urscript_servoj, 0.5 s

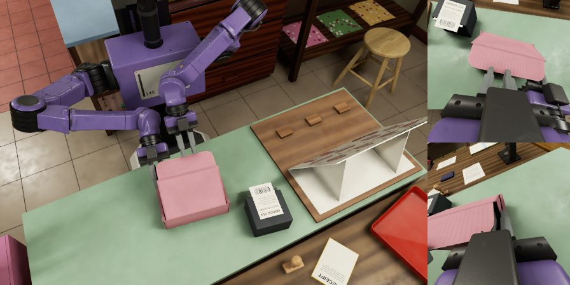R joints 121 43 63 135 -109 -97 140, 516 -129 111, 87 -9 -49, -14 -99 -7, 12. L joints 151 13 61 114 -61 -69 111, 472 -15 171, 64 -2 -76, -3 -100 0, 24. Torso joints 567. Base. Camera 1038 -138 1031, -54 20 -82, 36 93 -1
servoj([2.1166, 0.7583, 1.1064, 2.3494, -1.9054, -1.6930, 2.4435]) # right
rq_move(223) # right
servoj([2.6289, 0.2195, 1.0578, 1.9853, -1.0613, -1.2056, 1.9364]) # left
rq_move(191) # left
set_torso([0.567])
set_base([0.000, 0.000, 0.0000])

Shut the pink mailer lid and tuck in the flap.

servoj([2.2282, 1.0197, 1.1718, 2.3616, -1.6105, -1.4800, 1.8688]) # right
rq_move(255) # right
servoj([2.6243, 0.2156, 1.0548, 1.9827, -1.0629, -1.2047, 1.9348]) # left
set_base([0.000, 0.000, -0.0004])
